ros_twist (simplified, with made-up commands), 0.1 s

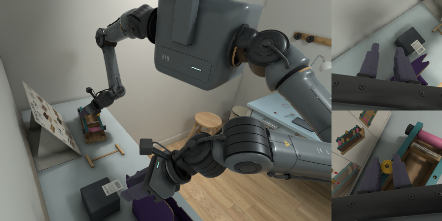R 174 -554 105, 23 -72 -66, -95 -31 0, 24. L 446 150 349, 35 -61 -71, -86 -50 0, 30. Base. Camera 664 385 765, -69 -51 -52, -64 76 10

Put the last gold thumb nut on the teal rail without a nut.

right_twist: {linear: {x: -0.005, y: -0.004, z: -0.033}, angular: {x: 0.00, y: 0.00, z: 0.00}}
right_gripper: {position: 0.000}
left_twist: {linear: {x: 0.000, y: 0.000, z: 0.000}, angular: {x: 0.00, y: 0.00, z: 0.00}}
left_gripper: {position: 0.030}
cmd_vel: {linear: {x: 0.000, y: 0.000}, angular: {z: 0.00}}
